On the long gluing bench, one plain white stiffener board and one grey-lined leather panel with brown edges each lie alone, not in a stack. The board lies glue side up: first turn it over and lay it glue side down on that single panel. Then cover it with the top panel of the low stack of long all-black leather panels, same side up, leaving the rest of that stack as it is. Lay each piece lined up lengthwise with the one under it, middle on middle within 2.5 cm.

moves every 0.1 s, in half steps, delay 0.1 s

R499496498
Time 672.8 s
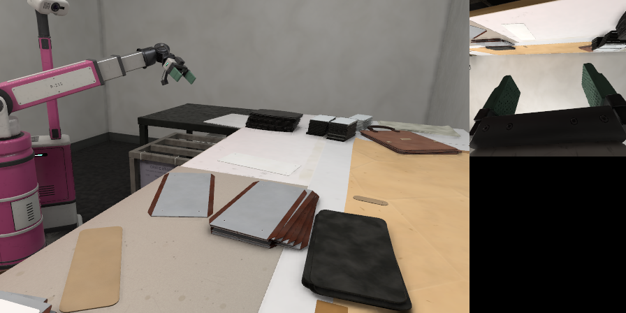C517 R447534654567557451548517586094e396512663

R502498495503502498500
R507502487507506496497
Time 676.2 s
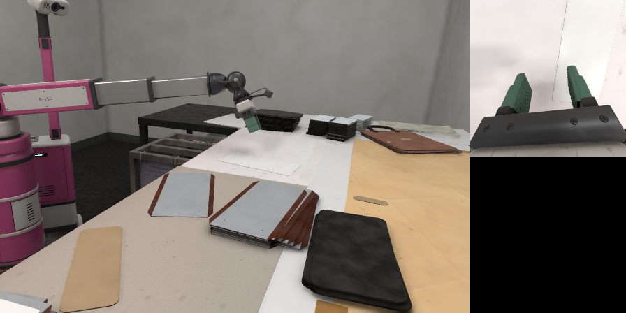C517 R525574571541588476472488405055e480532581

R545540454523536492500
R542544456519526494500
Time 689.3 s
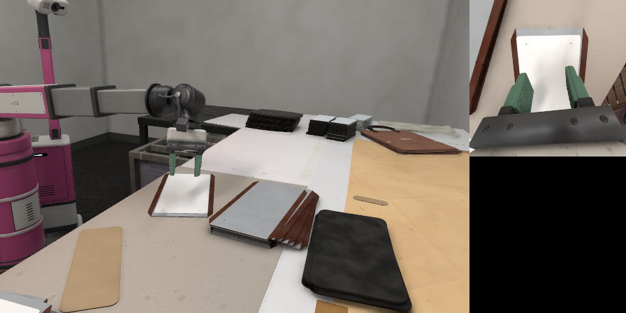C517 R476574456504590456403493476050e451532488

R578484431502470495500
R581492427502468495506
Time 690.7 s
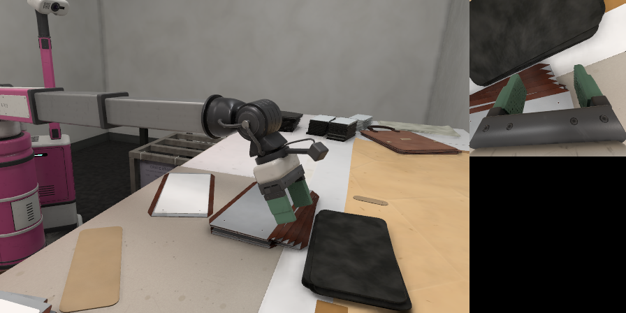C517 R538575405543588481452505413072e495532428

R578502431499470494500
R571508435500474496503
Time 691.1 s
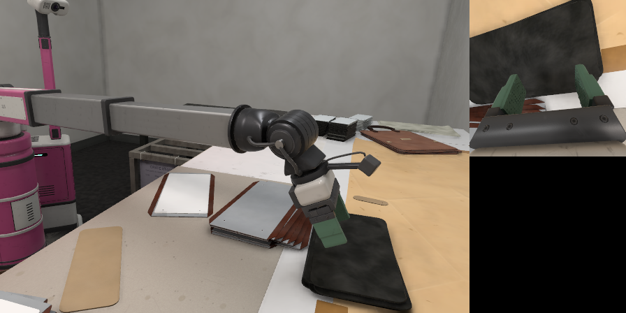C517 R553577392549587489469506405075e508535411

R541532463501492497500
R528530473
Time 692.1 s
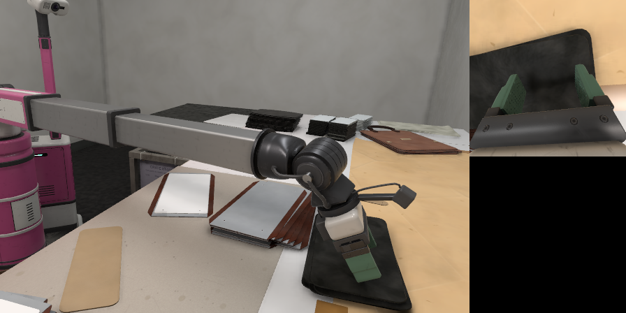C517 R561585385550586491472507404075e516542403

R497506504
R498508501
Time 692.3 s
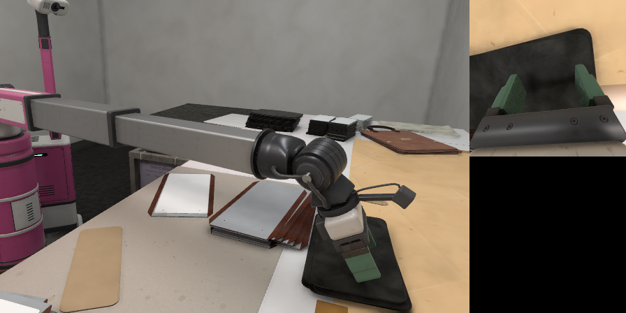C517 R561586386550586491472507404075e515543404

R497508499
R497506499
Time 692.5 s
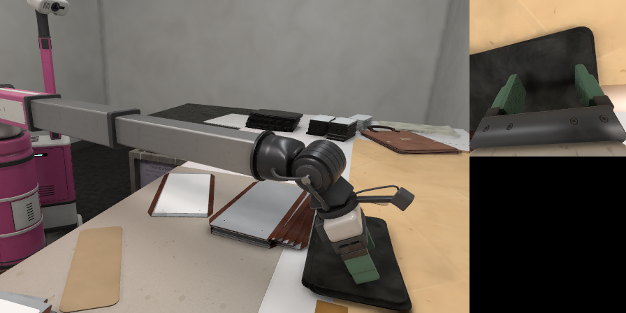C517 R561587386550586491472507404075e515544404

R498506501
R499496498
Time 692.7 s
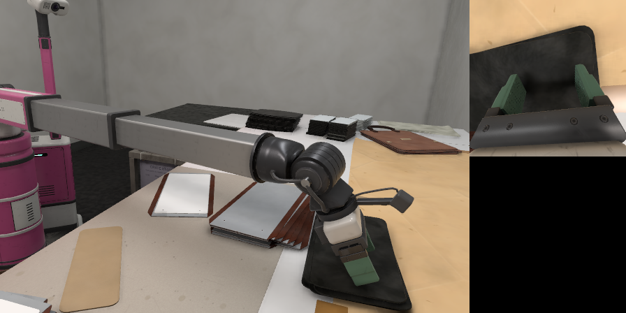C517 R561587386550586491472506404075e515545404

hold
hold
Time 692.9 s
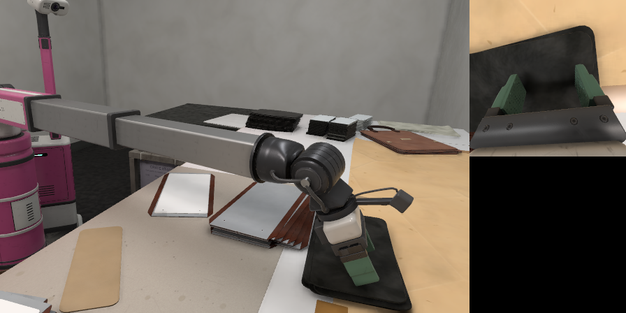C517 R561587386550586491472506404075e515544404

R498498501
hold
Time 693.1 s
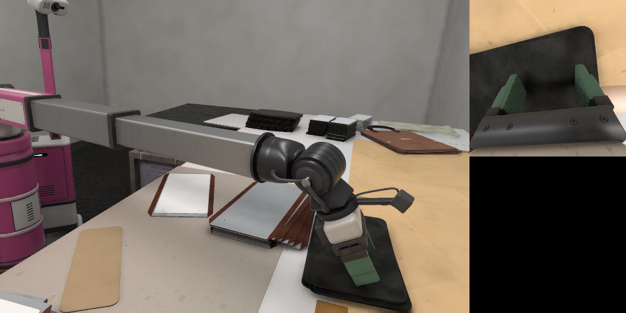C517 R561587386550586491472506404075e515544404

hold
R496494493
R494492485
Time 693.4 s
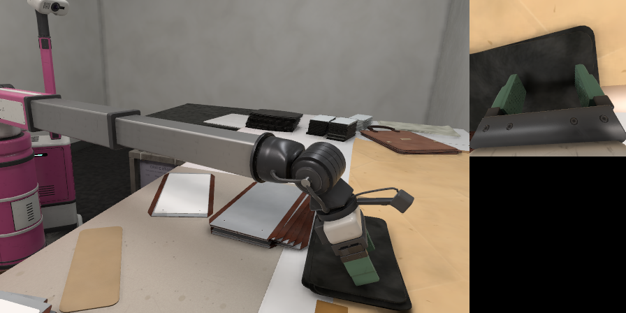C517 R561587385550586491472507404075e515544403

R489492467
R486496455
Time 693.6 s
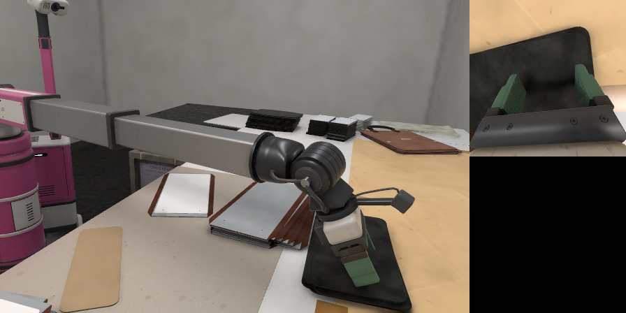C517 R560586383550586491472507404075e515544401

R485500453498500501500
R489502465
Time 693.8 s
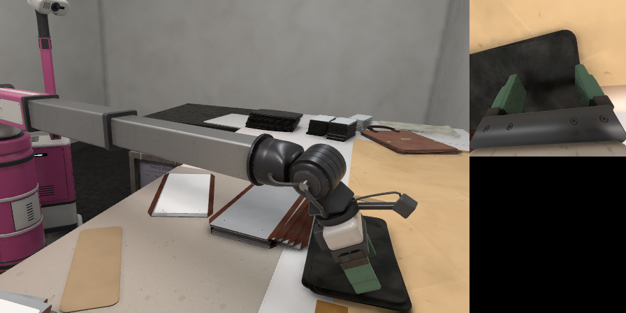C517 R559587378550586491472506404075e514544396

R495504482
R499504498
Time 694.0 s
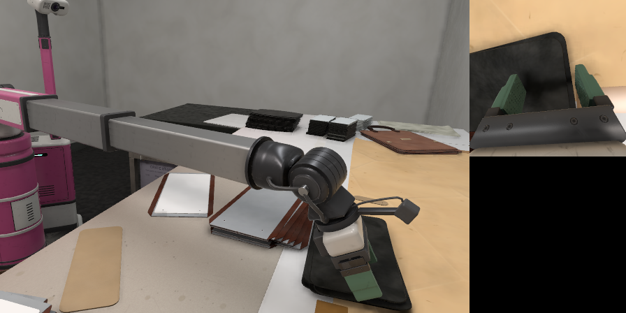C517 R558587376549586491472506404075e513544394

R504500523
R511496544
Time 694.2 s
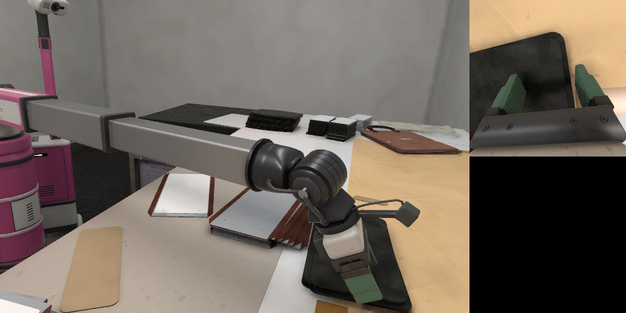C517 R559588377549586491472506404075e514545396

R516496557
R516498557
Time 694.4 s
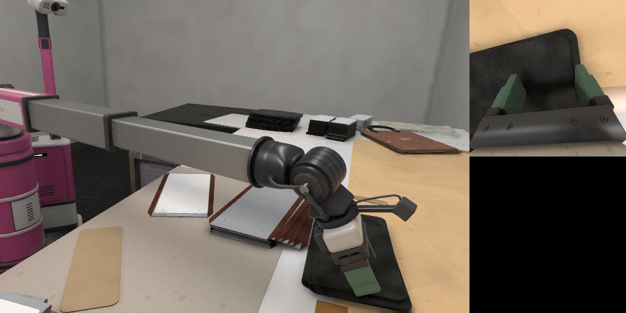C517 R560588383549586491472506404075e515545402

R510498547
R509496536
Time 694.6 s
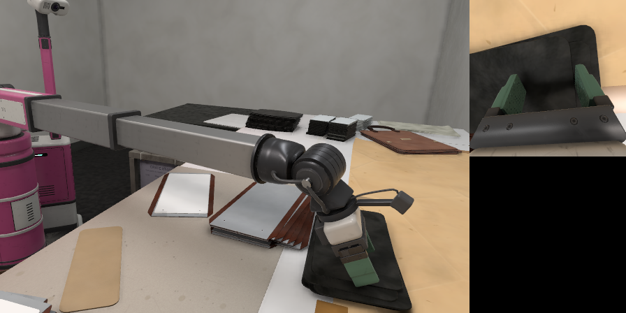C517 R562588388549586491472506404075e516545406

R505496520
hold
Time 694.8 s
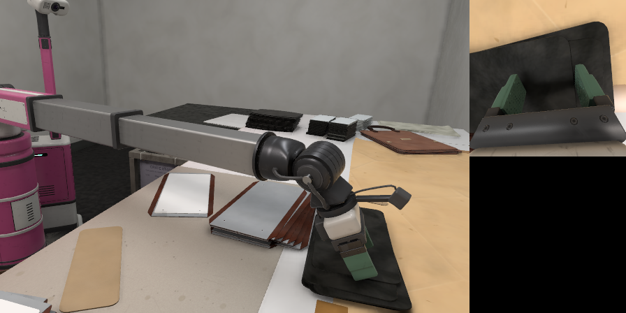C517 R562588391549586491472505404075e517545409

hold
hold
R499490498
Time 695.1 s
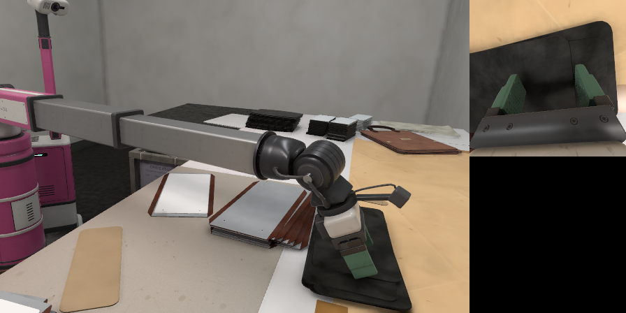C517 R562588391549586491472506404075e517545409

R498482501499500503508
R501472511494502506500
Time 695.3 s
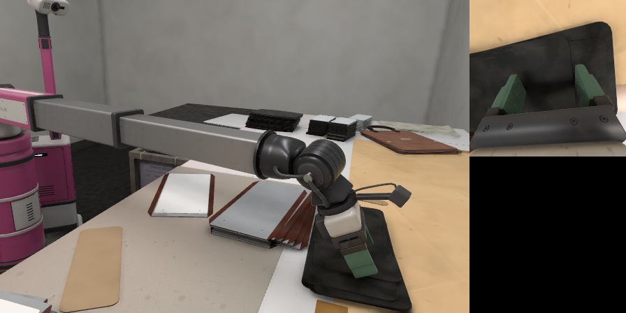C517 R562586391549587491472505404075e517543409

R504466523487504510517
R508466539480506513500
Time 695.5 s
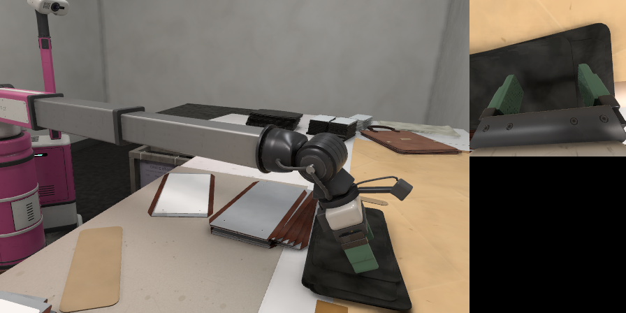C517 R563583394545588485471498404092e519540413

R511470549475506516500
R512478555471508518500
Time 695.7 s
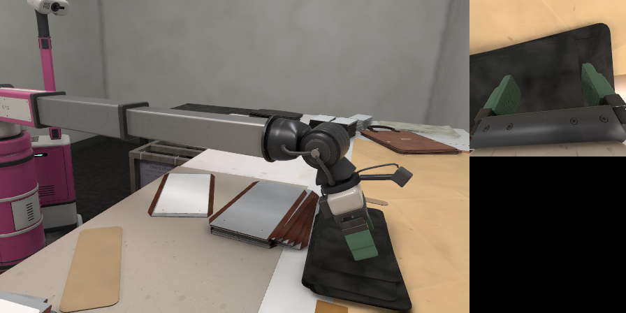C517 R564581399541589478469490405092e522537422

R511484553470508519500
R511486553471508521500
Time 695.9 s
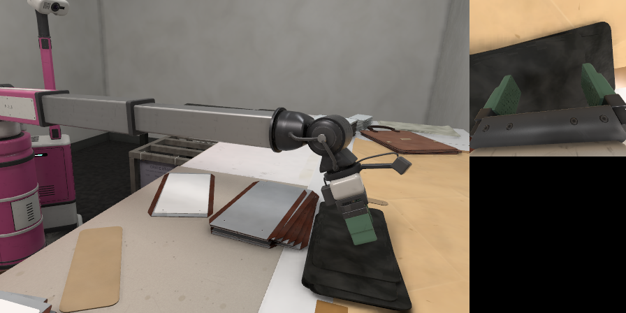C517 R565579404534588467467478408092e526536432

R511486553471510521500
R510486554470510519500
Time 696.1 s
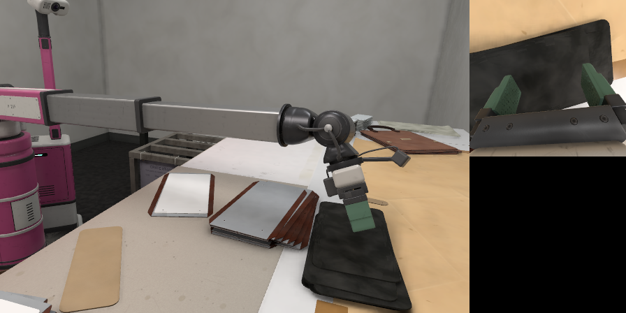C517 R567578409526586457467466412092e531536441

R511488556470508519500
R511486553471508521500
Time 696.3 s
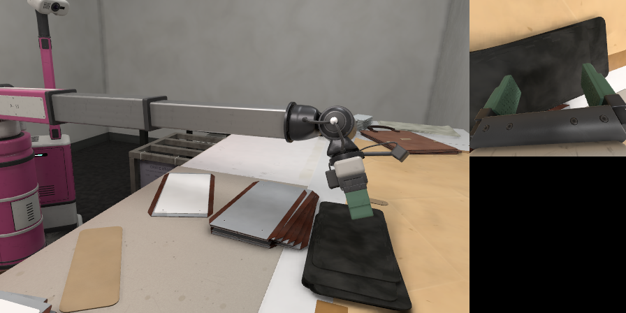C517 R568577415519582447467454418092e535537451

R511486553472508520500
R511488553472508520500
